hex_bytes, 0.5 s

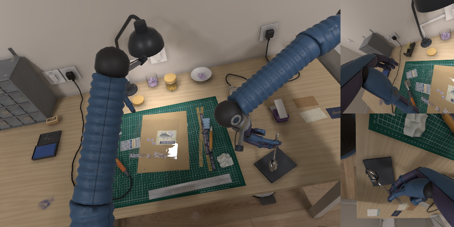R 255 735 420, 92 33 -22, -23 90 38, 0, tips 15 32 144, 24 47 142, 6 46 143, -10 36 57. L -268 541 518, 0 100 0, 79 0 -62, 116, tips 15 27 139, 23 -111 142, 6 -111 142, -11 -112 137. Camera 1574, -13 77 63, 99 16 0

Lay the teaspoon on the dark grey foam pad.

8C98078BE8BD8C6803FFF8008008008008008008008008008008008007FD8008008008007FF000800800800800800800800800800800800800
